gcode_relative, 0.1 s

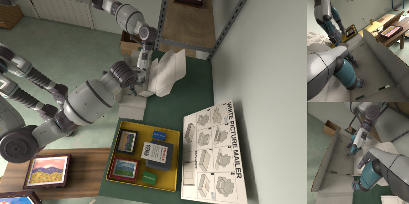R 757 -57 965, 15 -7 -99, 34 94 -1, 33, tips 21 21 153, 22 95 154, 9 54 93. L 746 124 873, 1 0 -100, -10 100 0, 32, tips 23 -21 153, 22 -92 154, 9 -54 91. Base. Camera 818 -557 1692, 4 51 -86, 98 14 12

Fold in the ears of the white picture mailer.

T1 G91 G1 X1.6 Y2.1 Z0.2 A-1.0 B-1.1 C1.6 S32.8
T2 G91 G1 X0.0 Y0.0 Z0.0 A0.0 B0.0 C0.0 S31.2
